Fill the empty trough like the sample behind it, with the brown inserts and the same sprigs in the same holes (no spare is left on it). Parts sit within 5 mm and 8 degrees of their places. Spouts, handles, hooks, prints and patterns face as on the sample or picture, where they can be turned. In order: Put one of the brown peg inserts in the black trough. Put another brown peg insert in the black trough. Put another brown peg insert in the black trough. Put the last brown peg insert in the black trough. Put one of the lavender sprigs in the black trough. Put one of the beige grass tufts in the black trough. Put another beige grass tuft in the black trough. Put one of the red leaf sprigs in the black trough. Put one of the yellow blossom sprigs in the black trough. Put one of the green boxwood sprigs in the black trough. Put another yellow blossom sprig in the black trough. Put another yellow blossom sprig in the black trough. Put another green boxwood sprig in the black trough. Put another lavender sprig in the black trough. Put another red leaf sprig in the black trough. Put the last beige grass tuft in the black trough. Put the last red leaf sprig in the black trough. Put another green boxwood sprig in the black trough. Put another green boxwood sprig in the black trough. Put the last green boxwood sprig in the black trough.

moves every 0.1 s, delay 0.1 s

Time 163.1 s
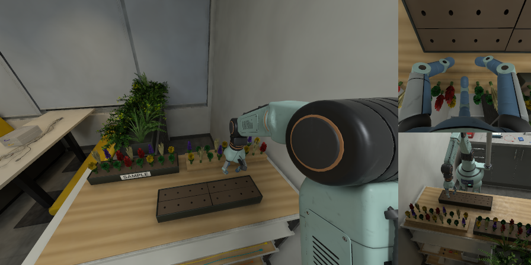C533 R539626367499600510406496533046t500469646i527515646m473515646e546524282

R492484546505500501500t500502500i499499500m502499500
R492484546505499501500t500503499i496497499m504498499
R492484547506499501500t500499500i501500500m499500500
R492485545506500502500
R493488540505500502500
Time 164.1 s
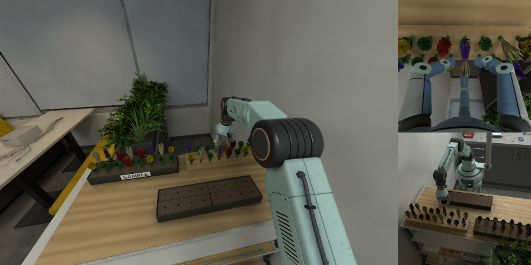C533 R532616405496597523406488531042t500471646i525514646m475514646e544542305

hold
hold
hold
R499508501
R498517501
R498524501
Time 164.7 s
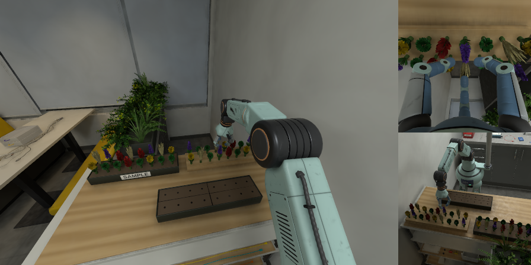C533 R532619405496597523406488531042t500471646i525514646m475514646e544542305

R499525500
R500526500
R500525500t500504500i496498500m504498500
R500521500
R500514500t500502500i499500500m501500500
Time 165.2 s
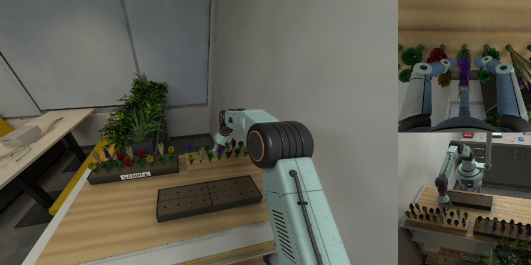C533 R531632405496597523406488531038t500473646i524513646m476513646e543545308

R500507500t500503499i496498499m504498499
Rt500499500i500501500m500501500
Rt500503499i496498499m504498499
Rt500503501i497498501m503499501
Rm503498501
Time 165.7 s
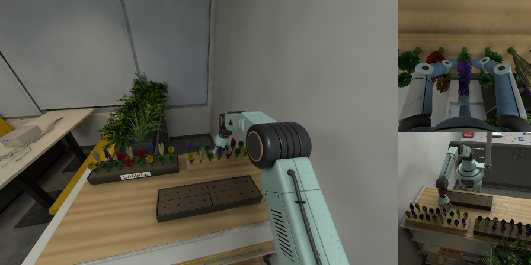C533 R531635405496597524406488531032t500476646i520512646m480512646e543546309

Rt500503501i497498501m503498501
R500501500t500499500i501500500m504497500
Rt500503499i496498498m503498498
Rt500506497i492495496m507496496
Rm506497497
